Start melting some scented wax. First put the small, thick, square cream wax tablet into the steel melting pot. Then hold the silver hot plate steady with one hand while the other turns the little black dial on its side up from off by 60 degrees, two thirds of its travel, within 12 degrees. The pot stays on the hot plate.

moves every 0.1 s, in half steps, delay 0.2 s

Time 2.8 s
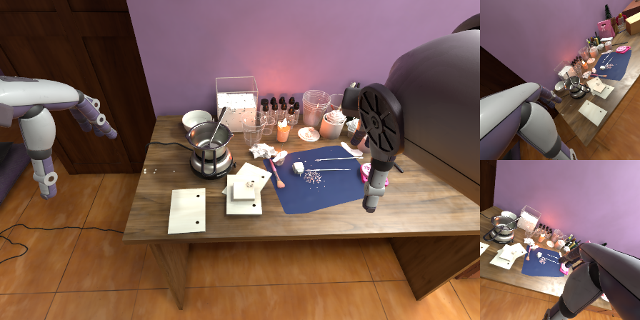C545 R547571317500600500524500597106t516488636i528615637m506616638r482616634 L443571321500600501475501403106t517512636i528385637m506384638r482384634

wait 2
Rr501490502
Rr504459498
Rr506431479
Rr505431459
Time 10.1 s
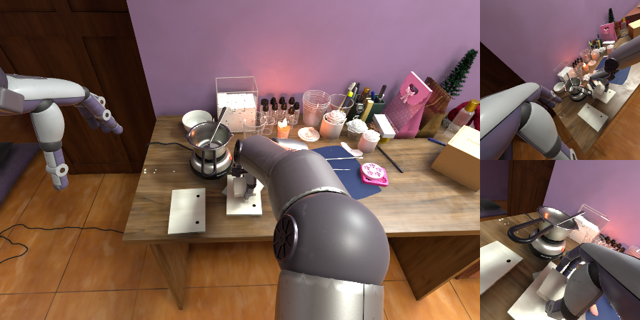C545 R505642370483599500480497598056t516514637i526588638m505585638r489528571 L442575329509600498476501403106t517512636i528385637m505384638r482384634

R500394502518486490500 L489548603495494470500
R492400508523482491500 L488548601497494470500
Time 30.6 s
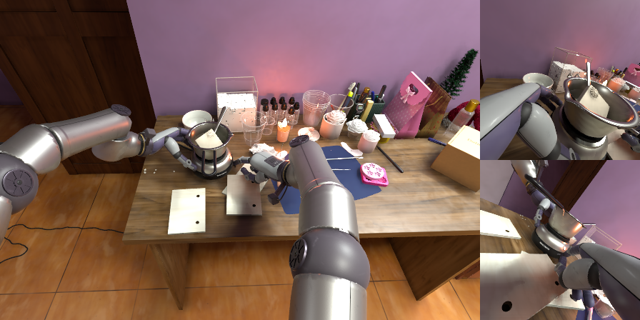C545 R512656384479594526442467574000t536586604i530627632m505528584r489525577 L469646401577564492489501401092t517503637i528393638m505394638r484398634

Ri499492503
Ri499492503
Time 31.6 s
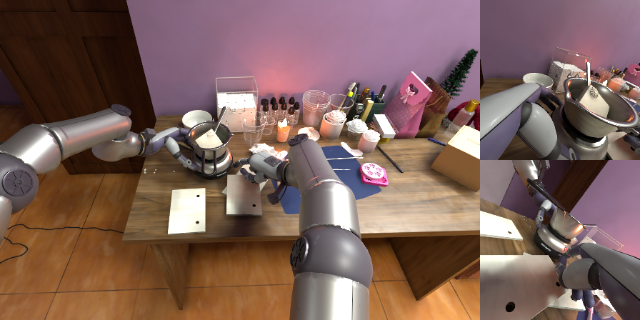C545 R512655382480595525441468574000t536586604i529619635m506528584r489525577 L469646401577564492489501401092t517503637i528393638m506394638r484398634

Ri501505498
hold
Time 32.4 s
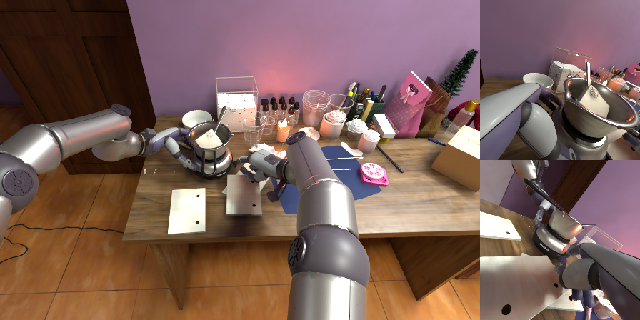C545 R512655383481595524441469575000t536586604i529624633m505528584r489525577 L469646401577564492489501401092t517503637i528393638m506394638r484398634

hold
hold
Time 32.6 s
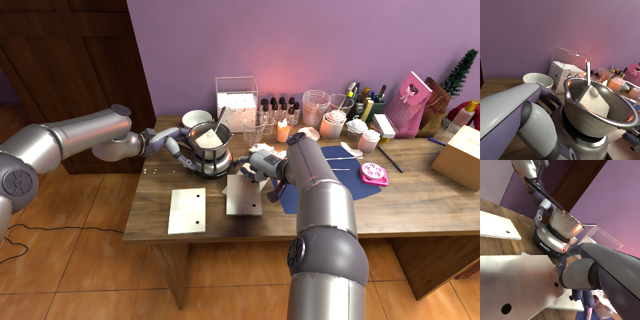C545 R512656383480595524441469574000t536586604i529625633m505528584r489525577 L469646401577564492489501401092t517503637i528393638m505394638r484398634

R500504500
R500508500
R500510500
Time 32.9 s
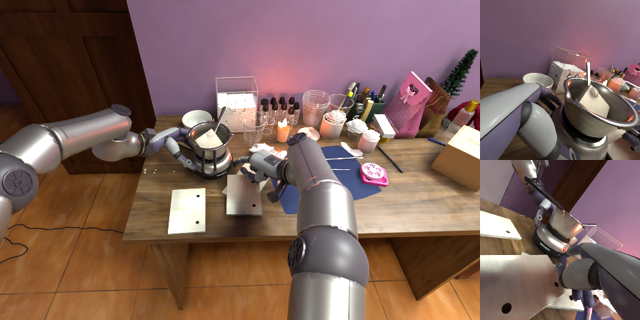C545 R512656383480595524441469574000t536586604i529625633m505528584r489525577 L469646401577564492489501401092t517503637i528393638m506394638r484398634

R498510500i500499500
R498510500
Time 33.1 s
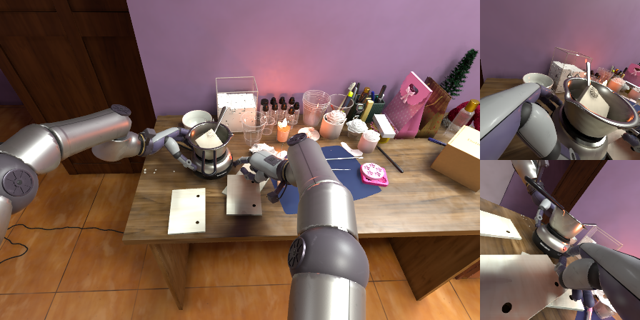C545 R512656383480595525441468574000t536586604i530626632m505528584r489525577 L469646401577564492489501401092t517503637i528393638m506394638r484398634

R498510502i500498501
R499510504i500497501
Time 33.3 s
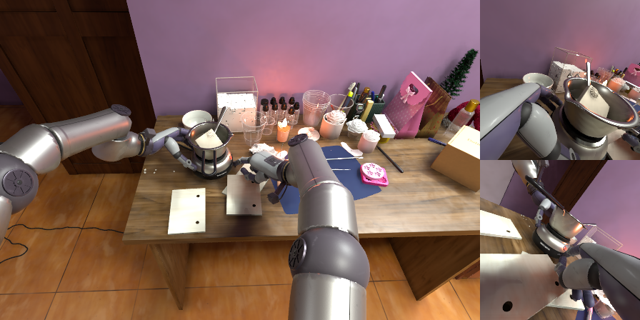C545 R512656383480595525441468574000t536586604i530626632m505528584r489525577 L469646401577564492489501401092t517503637i528393638m506394638r484398634

R499512504
R499514504i500497501
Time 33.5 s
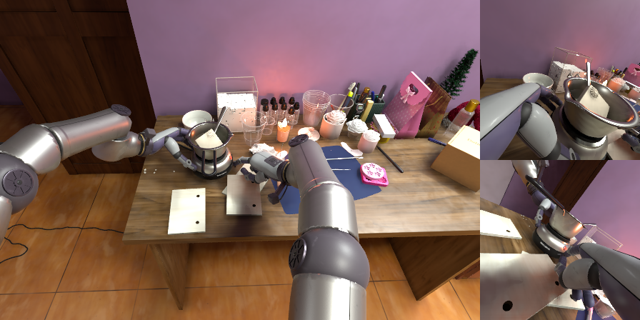C545 R512656383479595525441467574000t536586604i530626632m506528584r489525577 L469646401577564492489501401092t517503637i528393638m505394638r484398634

R499512504
Ri500496502
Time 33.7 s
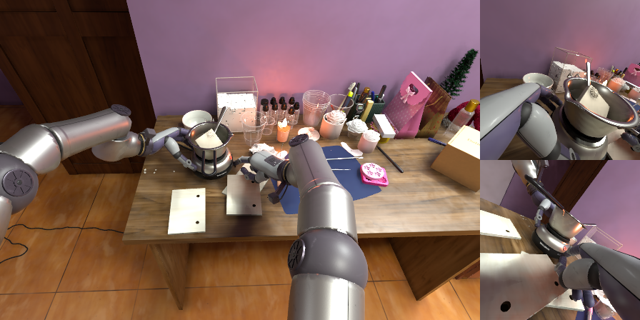C545 R512656384479594526441467574000t536586604i530626632m505528584r489525577 L469646401577564492489501401092t517503637i528393638m505394638r484398634

hold
hold
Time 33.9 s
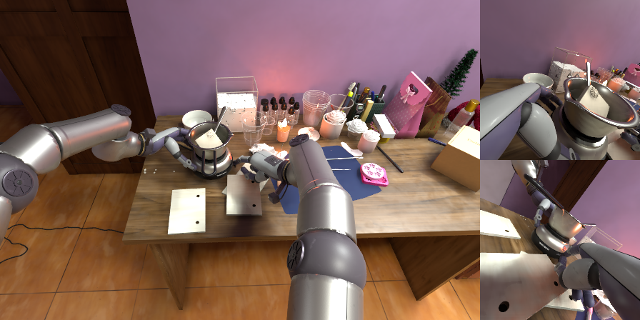C545 R512656384479594526441467574000t536586604i530626631m506528584r489525577 L469646401577564492489501401092t517503637i528393638m506394638r484398634

hold
Ri499494503
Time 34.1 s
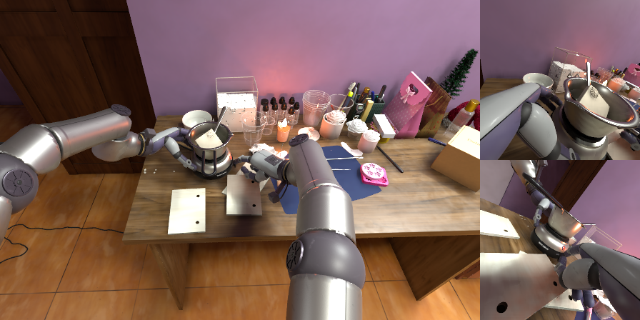C545 R512656385479594526441467574000t536586604i530627631m505528584r489525577 L469646401577564492489501401092t517503637i528393638m506394638r484398634

Ri499493503
R498514500i499492503
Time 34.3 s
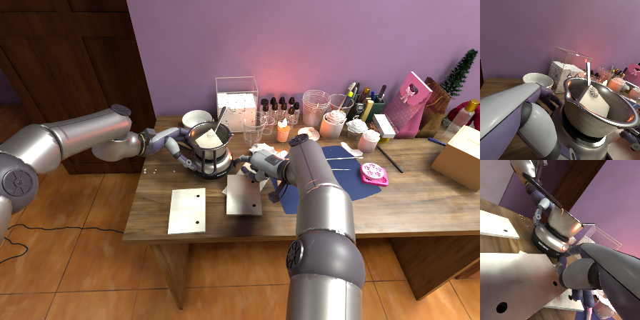C545 R512656385479594526442467574000t536586604i530627631m505528584r489525577 L469646401577564492489501401092t517503637i528393638m505394638r484398634

Ri499492504
Ri499491504
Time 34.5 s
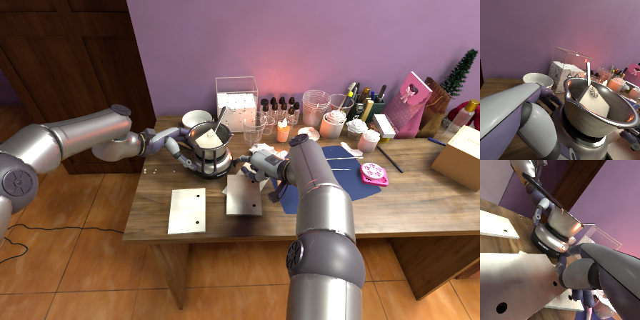C545 R512656385479594526442467574000t536586604i530627631m506528584r489525577 L469646401577564492489501401092t517503637i528393638m505394638r484398634

hold
hold
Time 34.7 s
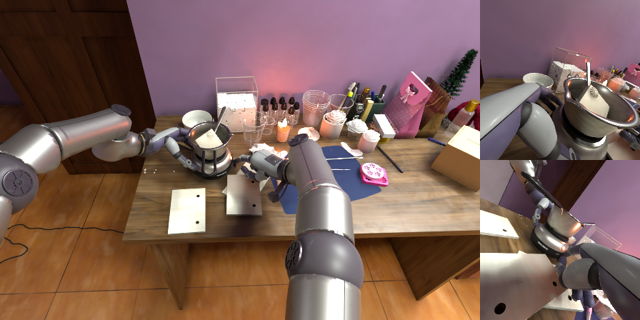C545 R512656385479594526442467574000t536586604i530627631m506528584r489525577 L469646401577564492489501401092t517503637i528393638m506394638r484398634

Ri499490504
R499508496i499490504
